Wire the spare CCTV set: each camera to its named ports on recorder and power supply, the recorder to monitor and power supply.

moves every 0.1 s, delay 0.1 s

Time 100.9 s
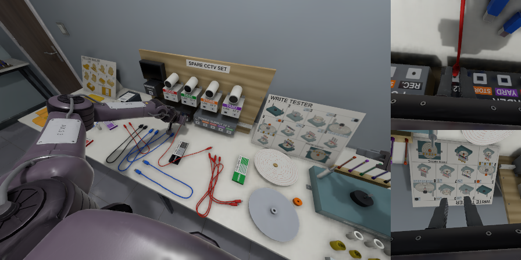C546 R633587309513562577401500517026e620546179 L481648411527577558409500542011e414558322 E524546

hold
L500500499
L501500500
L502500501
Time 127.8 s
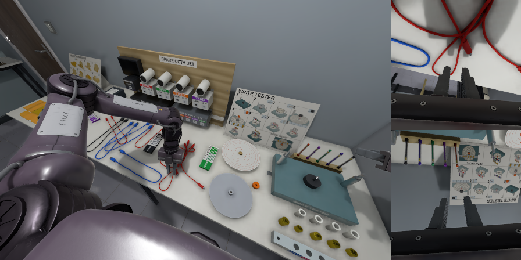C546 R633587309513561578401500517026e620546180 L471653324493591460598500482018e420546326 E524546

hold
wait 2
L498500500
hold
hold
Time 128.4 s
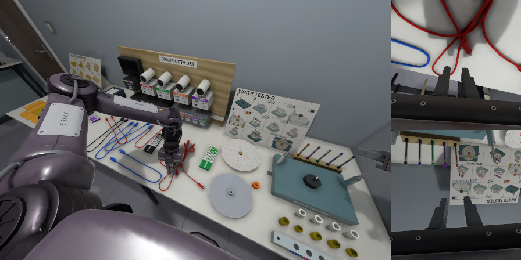C546 R633587309513561578401500517026e620546180 L470653324493591460598500482018e420546326 E524546

L499499499
hold
L500500499500501500500
L500506495500502500500
L500512492500502500500
L500514491500502500500e502514502
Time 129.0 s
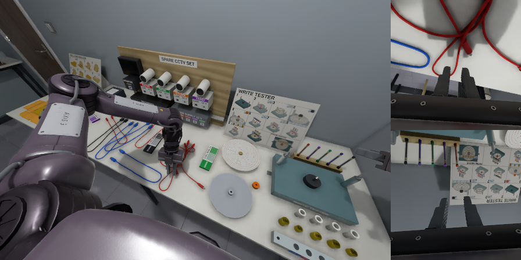C546 R633587309513561578401500517026e620546180 L470655323492591460598500481018e421548326 E524546

L500515493
L499514496500501500500
L499511498
L499506499
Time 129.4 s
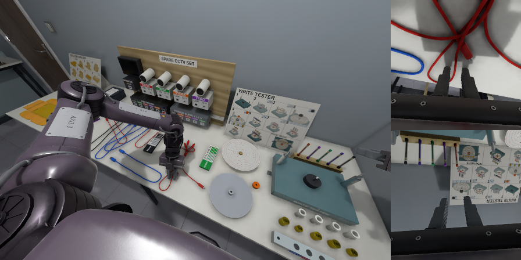C546 R633587309513561578401500517026e620546180 L471661320491591460598500479018e422552327 E524546

hold
hold
L499500500500500499482
hold
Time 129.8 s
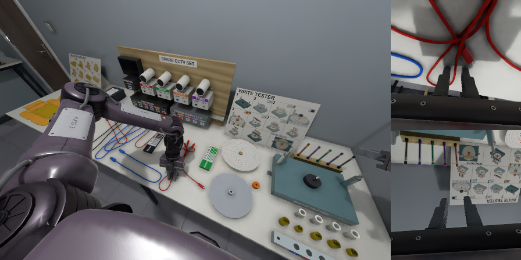C546 R633587309513561578401500517026e620546180 L471662320491591460598500479018e422552327 E524546

hold
hold
hold
hold
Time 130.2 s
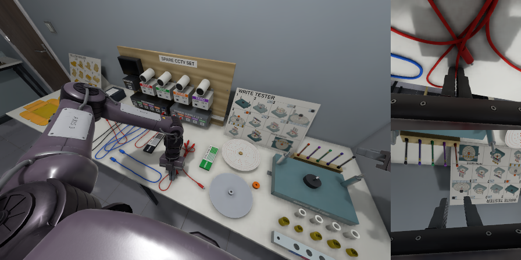C546 R633587309513561578401500517026e620546180 L471662320492591460598500479002e422552327 E524546

hold
hold
hold
hold
L500492499
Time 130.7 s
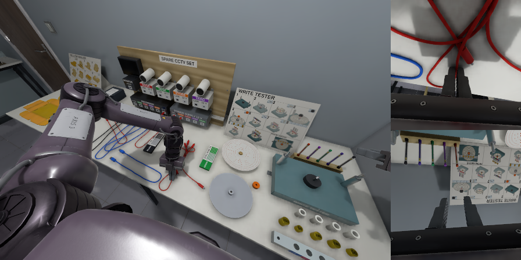C546 R633587309513561578401500517026e620546180 L471662320492591460598500479002e422552327 E524546

L502485499501499500500
L508479497501497500500
L515476495500495500500
L527485492499492500500
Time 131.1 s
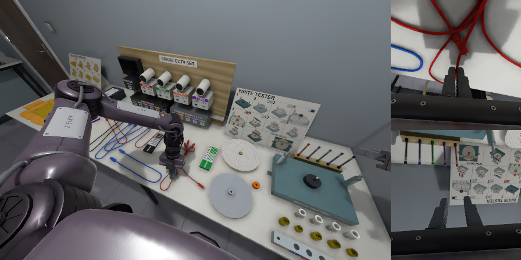C546 R633587309513561578401500517026e620546179 L472657320492592461598500481002e421550326 E524546

L535498490499490500500
L529512492500492500500
L519522495500494500500
L508521496
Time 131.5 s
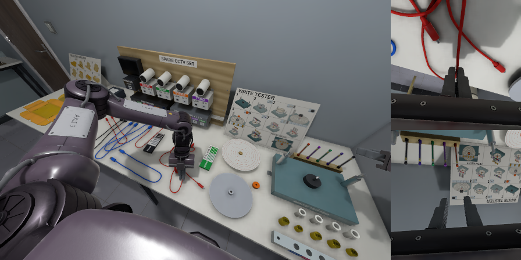C546 R633587309513561578401500517026e620546180 L486657316497591459600500494002e428554329 E524546

L501515498500499499522
L499508499
hold
hold
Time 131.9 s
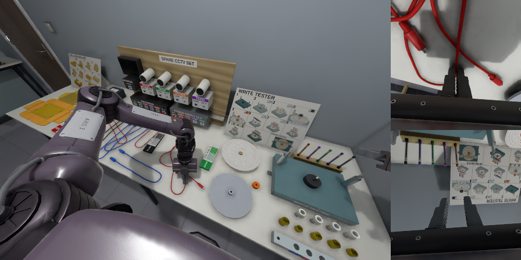C546 R633587309513561578401500517026e620546179 L488662316498591459600500496005e429556329 E524546

hold
hold
hold
hold
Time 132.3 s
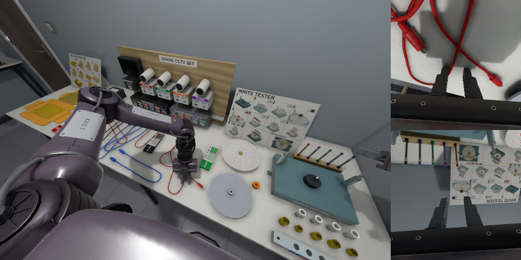C546 R633587309513561578401500517026e620546180 L488662316498591459600500496024e429556329 E524546

L498498500
L499492500500499500500
L498486501499497500500
L495482506496494500500e493492498
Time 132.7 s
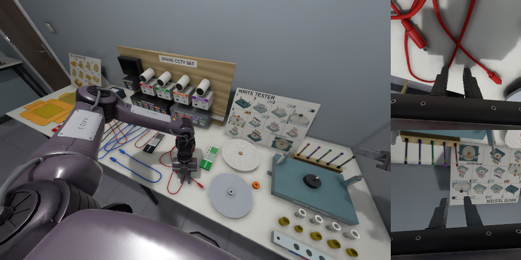C546 R633587309513561578401500517026e620546179 L487659316499591459600500498024e427555329 E524546

L491481511493490499500e489491496
L487486515492488498500
L484493518492487498500
L483496519492486498500
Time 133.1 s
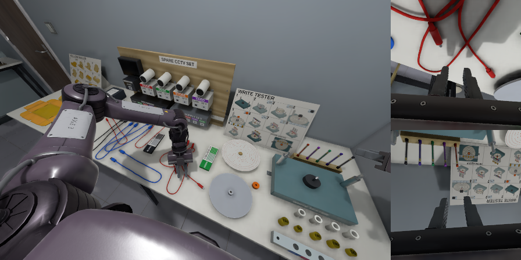C546 R633588309513561578401500517026e620546180 L483654322507586450599499513024e423553327 E524546

L483497519492487498500
L484497518492488498500
L486498515493489499500
L490499511495492499500
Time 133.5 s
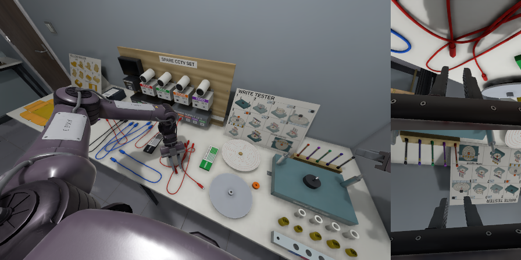C546 R633587309513561578401500517026e620546179 L476653331522579442594499534024e418555325 E524546

L494499507497495499500
L497499503
hold
hold
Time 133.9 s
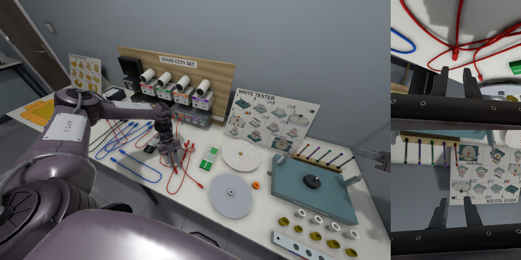C546 R633587309513561578401500517026e620546179 L475653333525577441592500539024e418555325 E524546

L500506496501500501497
L500513494502500501500
L500515495502500501500
L500514496502500501500
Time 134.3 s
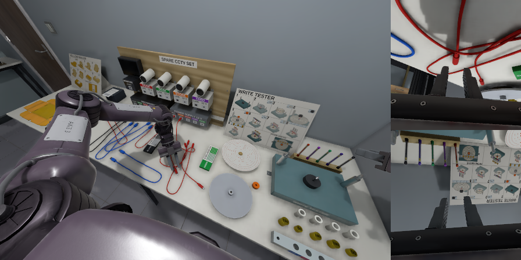C546 R633587309513561578401500517026e620546179 L475657332524578442592500539024e418557325 E524546

L500513497
L500511497
L499506498
hold
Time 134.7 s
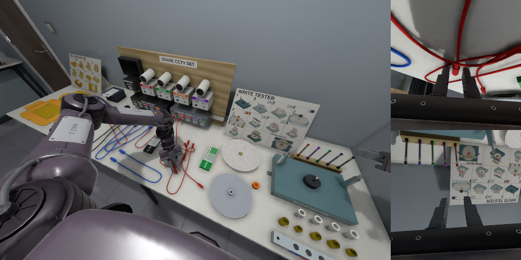C546 R633587309513561578401500517026e620546179 L475662331523579443592500538021e419560325 E524546

hold
L499501499501500500479
hold
hold
hold
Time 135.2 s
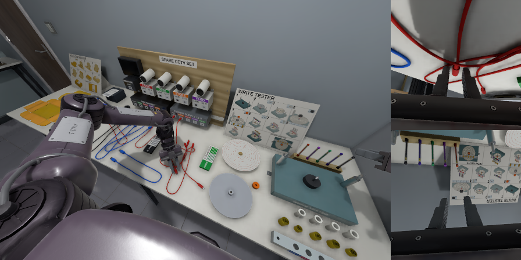C546 R633587309513561578401500517026e620546180 L475662331523579444592500538018e418559325 E524546

L500500500
hold
L499496500500499499500
L497488500500497499500
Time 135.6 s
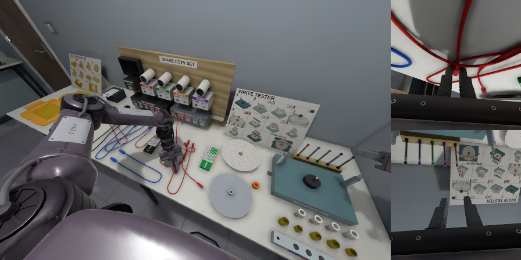C546 R633587309513561578401500517026e620546180 L475661331524579444592500539011e418559325 E524546

L492481499500494500500
L483479499500489500500
L477482499500484500500
L474487499500482500500
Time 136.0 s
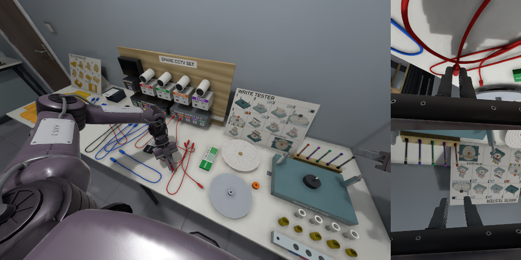C546 R633587309513561578401500516026e620546179 L470654331531579447586500551011e409557320 E524546

L474491500500482500500
L476492502500482500500
L477491504500482500500
L478490506500482500500
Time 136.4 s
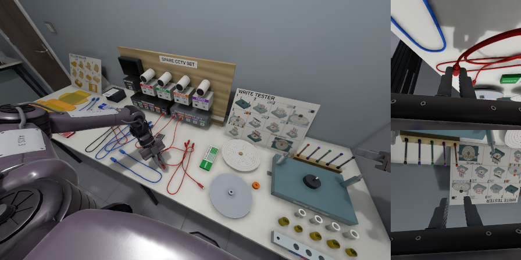C546 R633587309513561578401500517026e621546180 L459650332544579458569500573011e394555308 E524546

L479488509500482500500
L480486513501482500500
L483484516501482501500
L484483519500482501500
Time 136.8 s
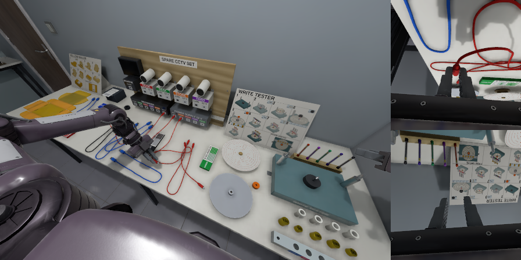C546 R634587309513561578401500517026e621546180 L450644337554580473546500589011e385554295 E524546

L486483523500482500500
L489483525500481500500
L491482528500481501500
L493483530500482501500
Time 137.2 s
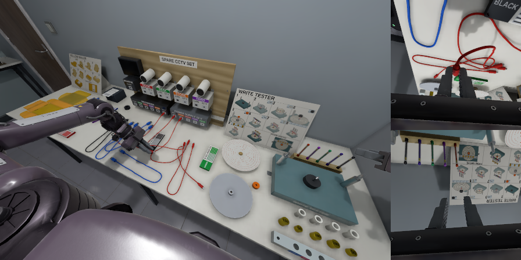C546 R634587309513561578401500517026e621546180 L444637348559580489518500598011e382554288 E524546

L496484532501482500500
L499485535501482500500
L501486536500482500500
L502487537500482500500
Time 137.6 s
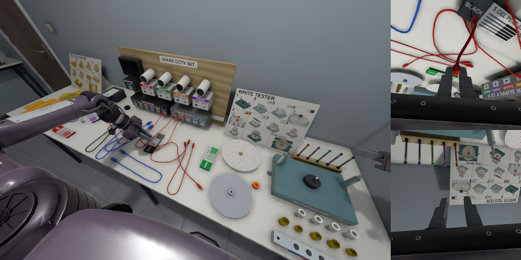C546 R634587309513561578401500517026e621546180 L443630363559580506490500600011e382553288 E524546

L503487537501481500500
L504488537501481500500
L505488537501482499500
L506488537501482499500
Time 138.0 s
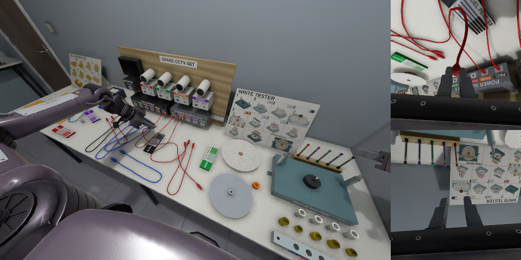C546 R634587309513561578401500517026e621546180 L445624383555580524459500591011e385553294 E524546

L506489537501481499500
L507489537501482499500e511496518
L507489536501482499500e514494518
L506489536501482499500
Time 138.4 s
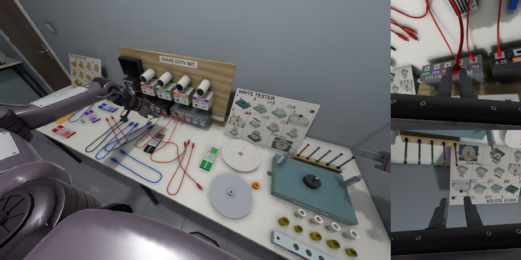C546 R634587309513561578401500517026e621546180 L448620398548579538438500578011e388552300 E524546

L506490535501481499500
L506490535502481500500
L506491533502483500500
L506492530502484499500
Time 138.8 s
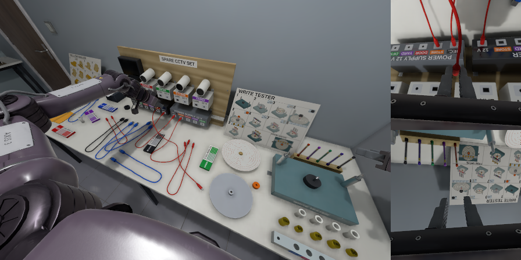C546 R633587309513561578401500517026e621546179 L451616416535578553417500555011e397550310 E524546

L504493524501487499500
L502494517501491500500
L501495509501494500500
L501498502
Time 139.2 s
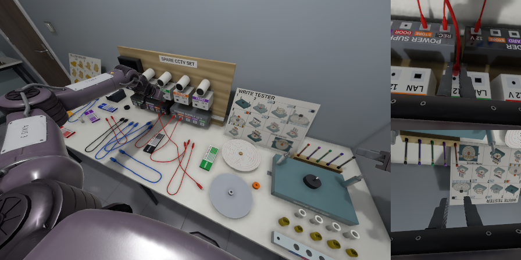C546 R633587309513561578401500517026e620546179 L452613424527577558409500542011e403549315 E524546

L500499499
hold
hold
hold
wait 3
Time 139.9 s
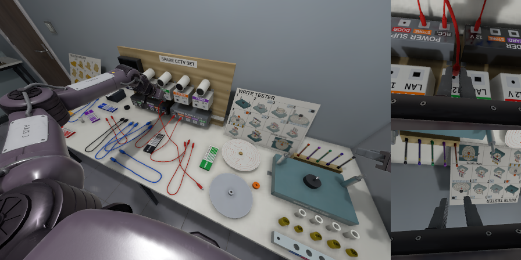C546 R633587309513561578401500517026e620546179 L452613424527577559409500541011e403549316 E524546

L502499501
L503499504500499500500
L504499505
L503499505
L503499506
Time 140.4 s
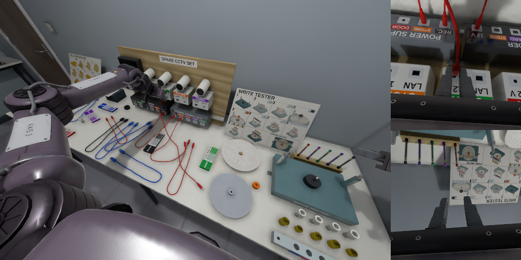C546 R633587309513561578401500517026e620546179 L454613427526577559409500540011e406549318 E524546

L503499506501500500500e509497506
L503498506
L504497509502500499500
L504497511503500499500
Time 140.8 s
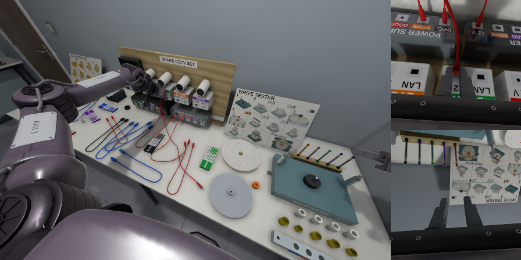C546 R634587309513561578401500517026e621546180 L455614429526577558409500541011e409549320 E524546

L504497511
L505496512504499499500
L504496511
L504496510504500498500
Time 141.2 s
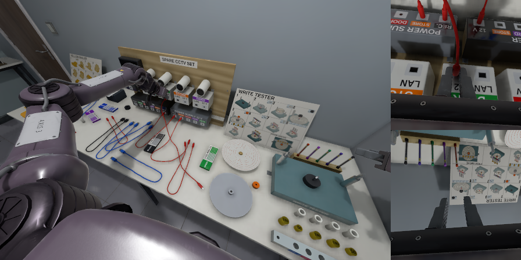C546 R634587310513561578401500517026e621547181 L456614431526577559409500541011e410549322 E524546

hold
hold
L501497504502500499500
L499498499501500500514
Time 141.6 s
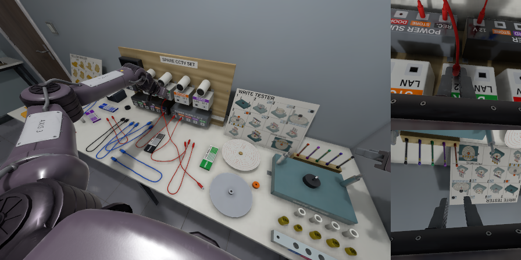C546 R634587310513561578401500517026e621547181 L456614431526576559409500541011e410549322 E524546

L500499498
L500499499501500500500
hold
hold
